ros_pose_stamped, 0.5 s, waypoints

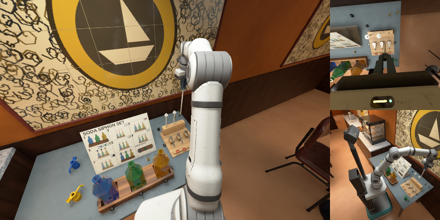R 621 -175 1188, 1 -1 -100, 16 -99 1, 9. Base. Camera 5 126 1578, 73 -21 -65, -28 -96 0
pose: {position: {x: 0.6210, y: -0.1749, z: 1.1878}, orientation: {x: 0.997, y: 0.081, z: 0.005, w: 0.005}}
gripper: {position: 0.0088}
base: {forward: 0.0000, left: 0.0000, turn_left: 0.000}

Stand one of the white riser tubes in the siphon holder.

pose: {position: {x: 0.5413, y: -0.1105, z: 1.2544}, orientation: {x: 0.997, y: 0.081, z: 0.003, w: 0.004}}
gripper: {position: 0.0075}
base: {forward: 0.0002, left: 0.0000, turn_left: 0.000}
